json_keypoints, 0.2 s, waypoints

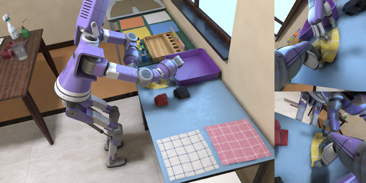R 506 -56 790, 1 5 -100, -84 54 2, 52, tips 15 13 125, 21 80 126, 4 81 125, -12 81 121. L 387 10 776, -4 14 -99, -93 -37 -2, 0, tips 15 -41 123, 21 -57 125, 4 -56 125, -13 -52 122. Base. Camera 203 -1318 1876, 6 75 -66, 97 -20 -13
{"right": {"points": [505.4, -61.9, 909.6, 536.6, -75.7, 789.0, 475.7, -36.6, 790.5], "thumb": [14.9, 13.2, 124.7], "index": [21.1, 80.5, 125.7], "middle": [4.0, 80.6, 125.5], "ring": [-12.3, 81.1, 121.5]}, "left": {"points": [391.3, -7.2, 895.1, 377.6, 5.9, 776.1, 396.2, 13.3, 776.5], "thumb": [15.2, -41.5, 123.0], "index": [20.7, -56.7, 125.1], "middle": [3.8, -55.9, 124.6], "ring": [-12.8, -51.8, 121.9]}, "base": [0.0, 0.0, 0.000]}

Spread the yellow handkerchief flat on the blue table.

{"right": {"points": [502.8, -61.8, 909.6, 539.6, -74.5, 788.9, 465.3, -39.5, 790.5], "thumb": [14.9, 8.3, 124.7], "index": [21.1, 85.4, 125.7], "middle": [4.0, 85.6, 125.5], "ring": [-12.3, 86.0, 121.5]}, "left": {"points": [391.4, -6.9, 893.8, 377.6, 6.2, 774.9, 396.2, 13.6, 775.3], "thumb": [15.7, -49.0, 120.2], "index": [21.0, -50.8, 123.0], "middle": [3.9, -53.6, 123.6], "ring": [-12.8, -52.6, 122.0]}, "base": [-0.1, 0.3, 0.000]}
